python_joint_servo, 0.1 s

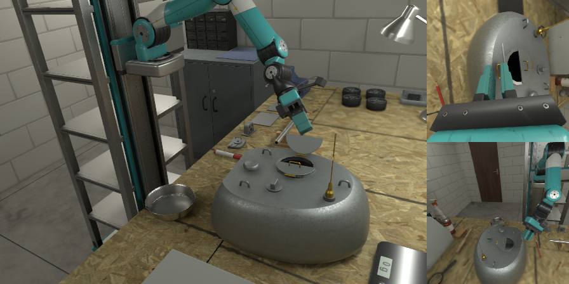R joints -1 62 90 28 -13 -21, 848 -215 1093, 62 -45 -65, 7 -79 61, 13. Torso joints 927. Camera 1098 -1082 1529, -48 74 -47, 86 51 -8
arm.servo_j([-0.011, 1.075, 1.567, 0.489, -0.230, -0.360])
arm.gripper.move(0.013)
torso.move(0.927)

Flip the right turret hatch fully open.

arm.servo_j([0.049, 0.983, 1.618, 0.381, -0.134, -0.381])
